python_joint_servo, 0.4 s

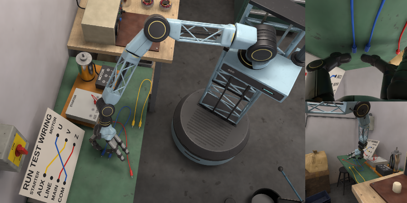R joints 65 82 43 76 -22 23 -139, 788 -422 33, 50 25 -83, -22 96 16, 23, tips 0 -24 157, 30 124 157, 0 22 160, -30 124 157. Torso joints 679. Base. Camera 1131 -17 1690, -40 -19 -90, -53 84 6
arm.servo_j([1.133, 1.430, 0.748, 1.325, -0.384, 0.408, -2.426])
arm.gripper.move(0.023)
arm.move_thumb(0.000, -0.024, 0.157)
arm.move_index(0.030, 0.124, 0.157)
arm.move_middle(0.000, 0.022, 0.160)
arm.move_ring(-0.030, 0.124, 0.157)
torso.move(0.679)
base.move(0.000, 0.000, 0.000)

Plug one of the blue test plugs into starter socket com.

arm.servo_j([1.130, 1.478, 0.758, 1.278, -0.391, 0.427, -2.452])
arm.move_thumb(0.000, -0.025, 0.157)
arm.move_index(0.030, 0.125, 0.157)
